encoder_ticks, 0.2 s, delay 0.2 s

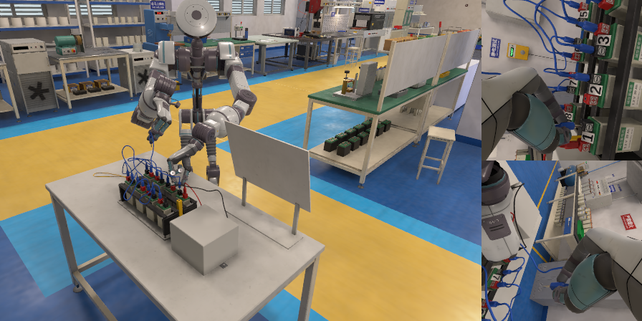R joints 76 15 -24 84 3 -83 -18, 956 -231 374, 31 -55 -78, 91 40 8, 0, tips 22 46 152, 24 73 154, 9 56 78. L joints 91 8 -73 49 76 -30 -64, 1020 -123 189, 68 1 -73, -10 99 -9, 0, tips 22 -44 153, 24 -71 155, 9 -55 79. Torso joints 494. Base. Camera 2305 -80 920, -88 15 -44, 16 99 3
2913,2217,1775,2998,2086,1108,1843,0,22,46,152,24,73,154,9,56,78,3089,2137,1218,2606,2908,1703,1319,0,22,-44,153,24,-71,155,9,-55,79,494,0,0,2048

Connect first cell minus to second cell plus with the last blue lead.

2913,2217,1775,2998,2086,1108,1843,0,24,57,149,26,62,150,9,56,78,3086,2137,1218,2605,2907,1706,1318,0,24,-55,149,26,-59,151,9,-55,79,494,0,0,2048
